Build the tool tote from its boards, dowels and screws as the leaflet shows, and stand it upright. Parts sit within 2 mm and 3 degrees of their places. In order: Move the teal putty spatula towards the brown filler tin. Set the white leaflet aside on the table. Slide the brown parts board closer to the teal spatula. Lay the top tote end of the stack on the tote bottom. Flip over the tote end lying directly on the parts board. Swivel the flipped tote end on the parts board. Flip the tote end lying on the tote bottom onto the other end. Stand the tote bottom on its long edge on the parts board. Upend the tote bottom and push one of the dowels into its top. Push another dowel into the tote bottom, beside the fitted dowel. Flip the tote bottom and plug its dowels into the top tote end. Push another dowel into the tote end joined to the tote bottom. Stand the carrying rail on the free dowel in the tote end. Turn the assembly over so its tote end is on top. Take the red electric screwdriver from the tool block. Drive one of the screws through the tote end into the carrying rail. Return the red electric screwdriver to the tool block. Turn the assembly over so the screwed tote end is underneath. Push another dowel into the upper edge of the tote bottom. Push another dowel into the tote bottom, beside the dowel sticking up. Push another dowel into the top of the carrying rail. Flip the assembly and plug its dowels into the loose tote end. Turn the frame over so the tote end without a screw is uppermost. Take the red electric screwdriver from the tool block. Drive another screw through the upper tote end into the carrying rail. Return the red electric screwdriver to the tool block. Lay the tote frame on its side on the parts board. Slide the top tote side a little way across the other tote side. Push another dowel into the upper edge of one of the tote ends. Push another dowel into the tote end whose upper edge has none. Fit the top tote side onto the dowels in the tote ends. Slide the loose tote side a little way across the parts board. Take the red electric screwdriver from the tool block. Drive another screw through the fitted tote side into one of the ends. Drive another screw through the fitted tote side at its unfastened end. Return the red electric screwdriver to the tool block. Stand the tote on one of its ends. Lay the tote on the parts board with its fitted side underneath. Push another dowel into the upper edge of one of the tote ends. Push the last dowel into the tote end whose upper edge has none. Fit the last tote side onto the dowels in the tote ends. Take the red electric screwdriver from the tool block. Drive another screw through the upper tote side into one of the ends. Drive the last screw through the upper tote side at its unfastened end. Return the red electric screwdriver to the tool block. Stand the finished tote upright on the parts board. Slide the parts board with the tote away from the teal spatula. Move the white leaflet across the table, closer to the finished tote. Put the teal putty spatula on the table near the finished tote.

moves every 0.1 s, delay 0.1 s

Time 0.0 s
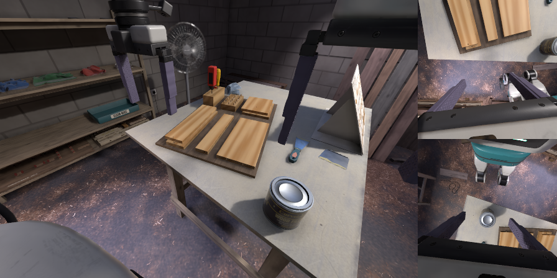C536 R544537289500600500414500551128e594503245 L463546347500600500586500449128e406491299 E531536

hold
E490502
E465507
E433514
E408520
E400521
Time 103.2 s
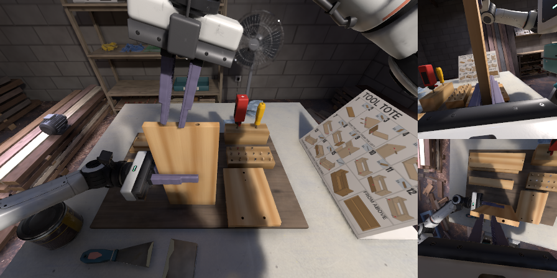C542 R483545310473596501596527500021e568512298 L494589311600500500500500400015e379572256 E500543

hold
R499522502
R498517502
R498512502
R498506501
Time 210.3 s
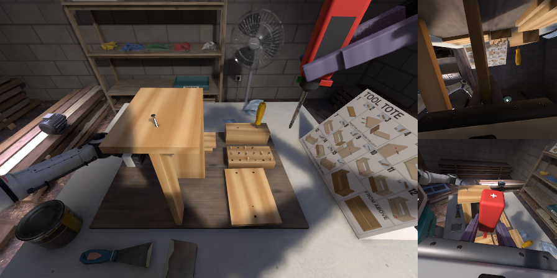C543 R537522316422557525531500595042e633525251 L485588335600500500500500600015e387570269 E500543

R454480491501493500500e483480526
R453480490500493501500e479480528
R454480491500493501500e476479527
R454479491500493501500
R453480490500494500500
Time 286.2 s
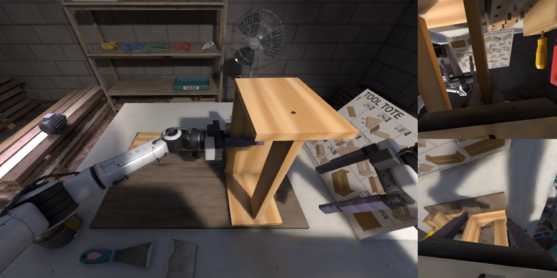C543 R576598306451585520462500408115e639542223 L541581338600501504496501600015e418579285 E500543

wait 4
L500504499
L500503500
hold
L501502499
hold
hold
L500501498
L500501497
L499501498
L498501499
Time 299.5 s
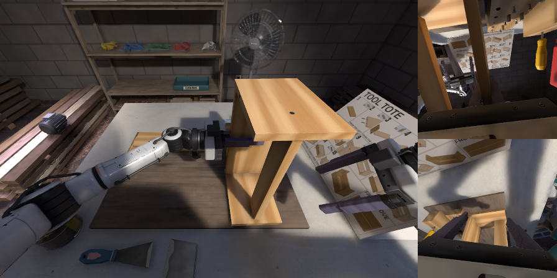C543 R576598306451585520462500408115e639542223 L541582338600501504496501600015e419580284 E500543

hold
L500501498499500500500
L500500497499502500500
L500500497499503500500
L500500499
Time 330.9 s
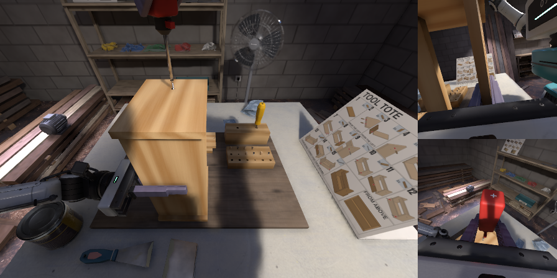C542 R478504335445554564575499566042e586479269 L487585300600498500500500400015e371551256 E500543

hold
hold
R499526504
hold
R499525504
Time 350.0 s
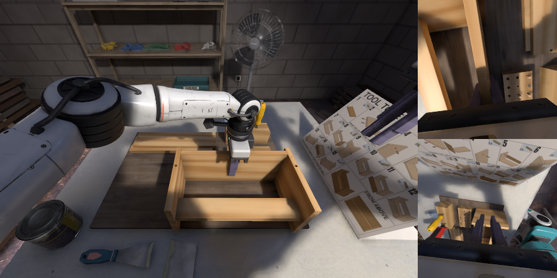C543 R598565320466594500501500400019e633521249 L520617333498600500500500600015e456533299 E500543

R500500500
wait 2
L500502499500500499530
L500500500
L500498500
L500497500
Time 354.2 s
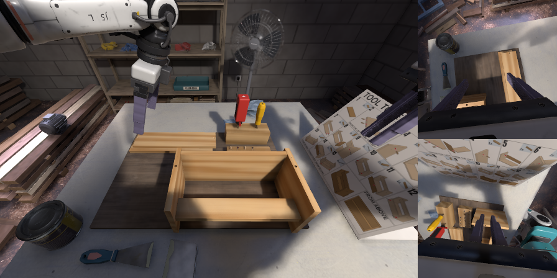C543 R598566320466594500501500400019e633521249 L453569345466594500500500600115e423507292 E500543

B520500500
B526500500
B521500500
hold
L500499498 B499500500
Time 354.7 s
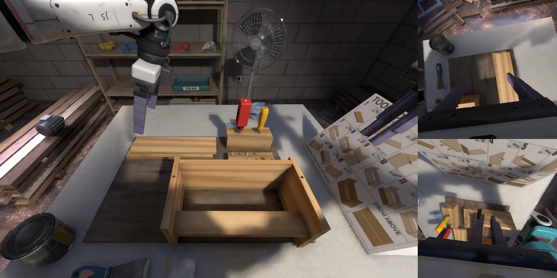C543 R598566320466594500501500400019e633521249 L453569345466594500500500600115e423507292 E500543

B494500500
R500501501 B490500501
hold
hold
hold
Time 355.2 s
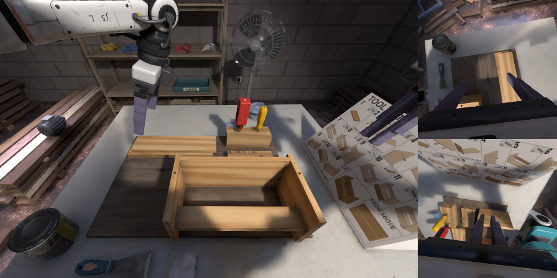C542 R598566321466594500501500400019e633521250 L453569346466594500500500600115e423507293 E500543

hold
hold
hold
hold
hold
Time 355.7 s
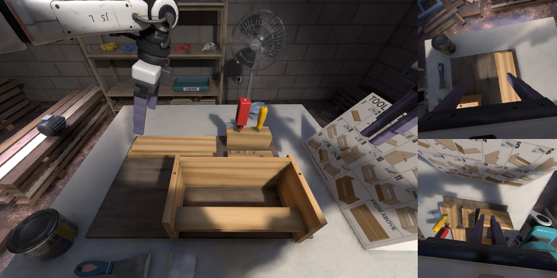C543 R598566320466594500501500400019e633521249 L453569345466594500500500600115e423507292 E500543

hold
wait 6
B498500500
B492500500
B488500500
B492500500
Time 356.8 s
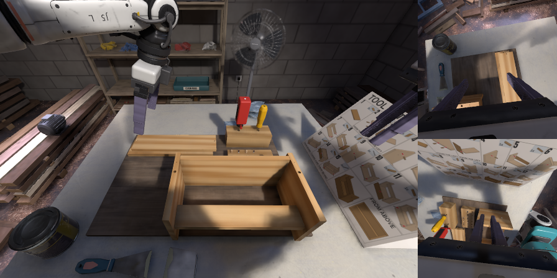C543 R598566320466594500501500400019e633521249 L453570345466594500500500600115e423507293 E500543

hold
hold
hold
hold
hold
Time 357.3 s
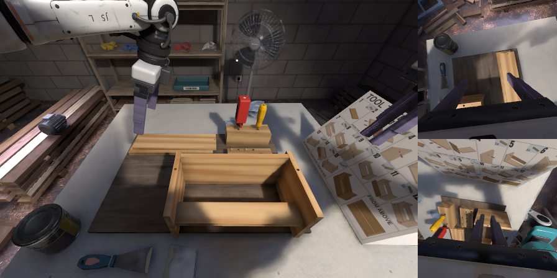C543 R598566320466594500501500400019e633521249 L453569345466594500500500600115e423507292 E500543

hold
L500504503500504500496
L499509506500510500500
L498517512499517499500
L498523516499523499500
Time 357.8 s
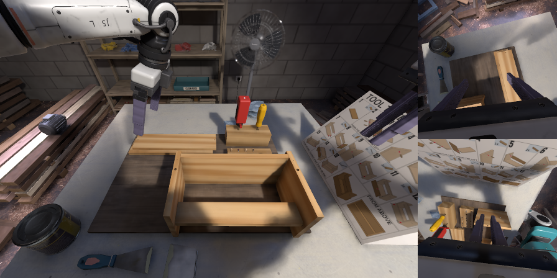C543 R598566320466594500501500400019e633521249 L453572347466594503511500599113e422508293 E500543

L499526518499525499500
L499526519499526499500
L500527519499527498500
L499526518499527498500
L499526518499527499500
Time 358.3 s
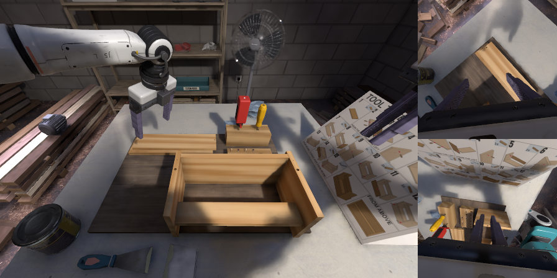C543 R598566320466594500501500400019e633521249 L452587357474595516557502582111e418515294 E500543

L500526518499527499500
L501527517499527498500
L500526517500527498500
L499526517500527499500
L500526517499527499500
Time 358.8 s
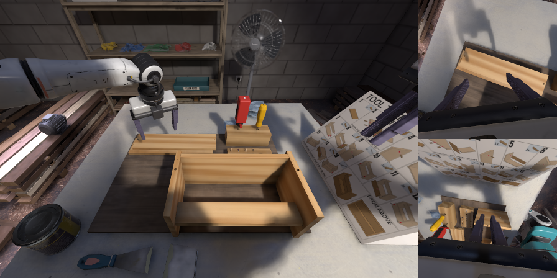C543 R598566320466594500501500400019e633521249 L452602367487596525591501542111e413524294 E500543

L500525516499526499500
L500522514499523499500
L501516510500517499500
L501510507500510499500
L500505503500505500500
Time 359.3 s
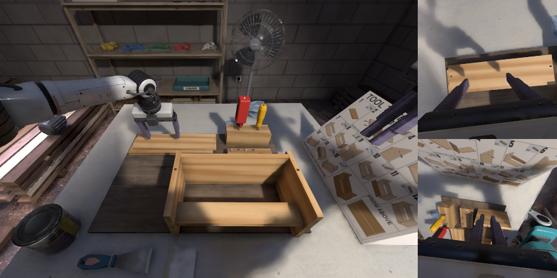C543 R598566320466594500501500400019e633521249 L452613374499597526600500503111e412534295 E500543

hold
hold
hold
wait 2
L500503500
L500508500
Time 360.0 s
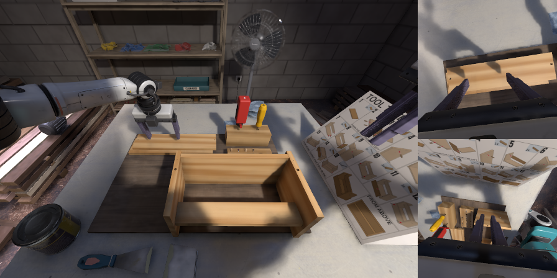C543 R598566320466594500501500400019e633521249 L452614375500597526600500500111e412535296 E500543

L500514500
L500518500
L500517500
L500513500
L500511500
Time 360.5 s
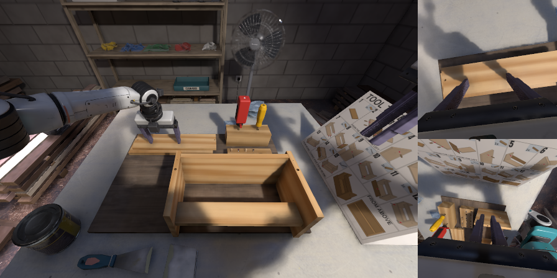C543 R598566320466594500501500400019e633521249 L452621375500597526600500500110e413538296 E500543

L499514499
L500517498
L499520496
L499520491
L499520484e491500496
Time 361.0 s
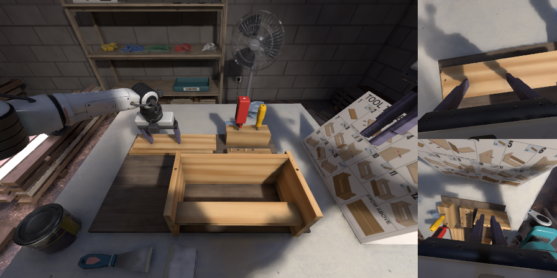C542 R598566321466594500501500400019e633521250 L452621376500596528600500500110e413539297 E500543

L500520478497500500500
L499520474
L499517477
L498513480
L498503485
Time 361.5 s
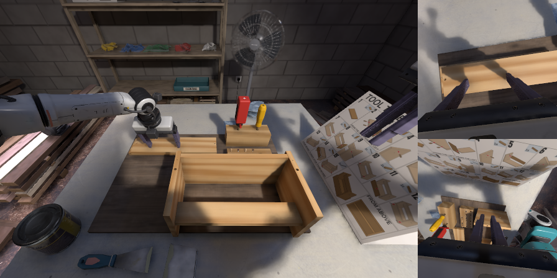C543 R598566320466594500501500400019e633521249 L453621369500596529600500500110e407536294 E500543

L498491491
L499481497
L500476500
L500482500
L500489500
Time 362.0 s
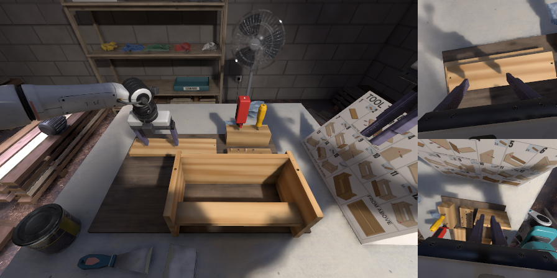C543 R598566320466594500501500400019e633521249 L452613365500597526600500500111e405532292 E500543

L500495500
hold
hold
hold
hold
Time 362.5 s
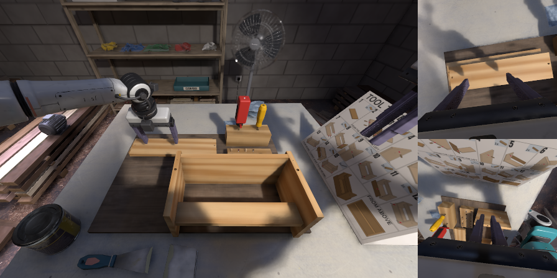C543 R598566320466594500501500400019e633521249 L452611365500597526600500500111e405531292 E500543

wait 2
R494505506500499500500 L500501500500495499504
R487510513500498499500 L501501501499490499500
R477517523500497498500 L501501502497483498500
R469524531500496497500 L501502502497477497500
R464528533500496497500 L501502502497475496500
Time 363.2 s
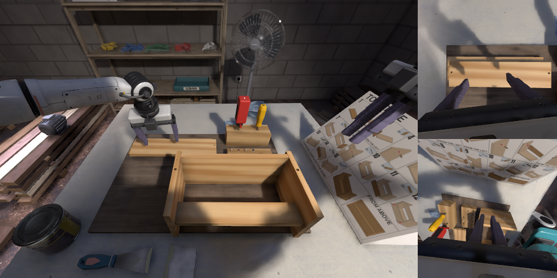C543 R591572328468595498504500400019e630520255 L452612366498597523598498520115e407531293 E500543

R462529532501495498500 L501502502497474496500
R460529528501495499500 L502501501496473497500
R459530525501496499500 L502502502496473497500
R458532522501496499500 L502502502497473496500
R456533518501495500500e473507528 L502502502497474496500
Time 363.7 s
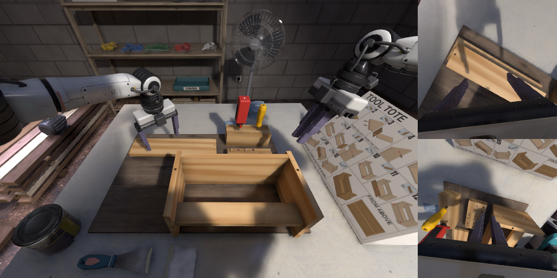C543 R569588343472596495514499401019e617520275 L453613367495599514575495566115e414532296 E500543

R455534515501495501500 L502501502496474497500
R455534513501495502500 L503501501496473497500
R456533511501495502500 L503502502497473496500
R460530510501496501500 L503502502497474496500
R470522508500497501500 L503501502497475497500
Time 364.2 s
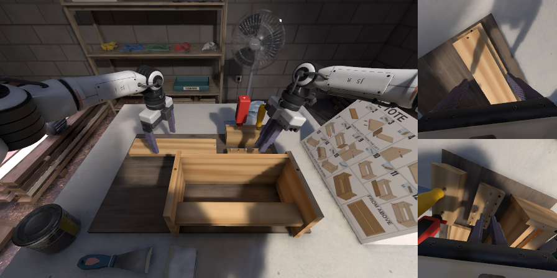C543 R544607351471595492524500403019e601527290 L455613368497600505532496595115e422535298 E500543

R482514505500498501500 L502501502497477498500
R492506502 L502501501498484498500
L501500501499490498500
R500499500501500500500 L500500501
L501500500500499500500
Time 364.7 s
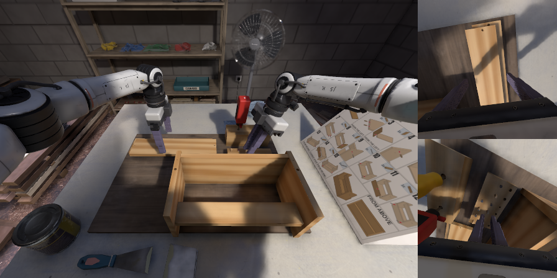C543 R537612352470595492526500403019e593531294 L456614368500600500500500600115e427537300 E500543

hold
hold
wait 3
R500504500 L499506501
R500508500 L499514501
R500512501 L500521500
